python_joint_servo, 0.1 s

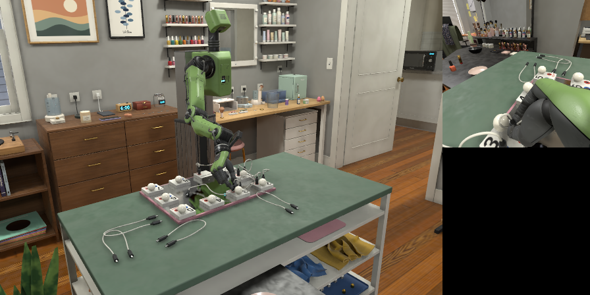R joints 34 37 51 -49 90, 632 -595 894, 58 1 -81, 2 -100 0, 0, tips 16 36 124, 16 57 125, 7 45 63, -11 43 56. Torso joints 732. Base. Camera 1378 -1555 1415, -61 74 -29, 77 63 -2
arm.servo_j([0.595, 0.638, 0.884, -0.853, 1.577])
arm.gripper.move(0.000)
arm.move_thumb(0.016, 0.036, 0.124)
arm.move_index(0.016, 0.057, 0.125)
arm.move_middle(0.007, 0.045, 0.063)
arm.move_ring(-0.011, 0.043, 0.056)
torso.move(0.732)
base.move(0.000, 0.000, 0.000)

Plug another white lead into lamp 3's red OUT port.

arm.servo_j([0.593, 0.636, 0.867, -0.838, 1.575])
arm.gripper.move(0.001)
arm.move_thumb(0.018, 0.057, 0.116)
arm.move_index(0.020, 0.036, 0.116)
arm.move_ring(-0.011, 0.043, 0.055)
